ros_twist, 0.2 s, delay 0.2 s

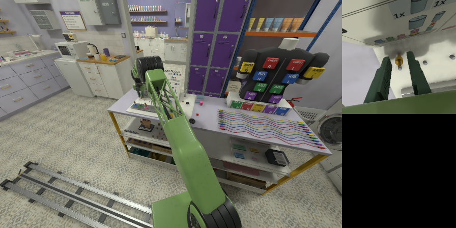R 1073 192 875, 0 0 -100, -52 -85 0, 30. Base. Head -16 40. Camera 22 172 1495, 74 -21 -64, -27 -96 0

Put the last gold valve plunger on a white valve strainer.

twist: {linear: {x: 0.000, y: 0.000, z: 0.000}, angular: {x: 0.00, y: 0.00, z: 0.00}}
gripper: {position: 0.012}
cmd_vel: {linear: {x: 0.000, y: 0.000}, angular: {z: 0.00}}
head: {pan: 0.00, tilt: 0.00}
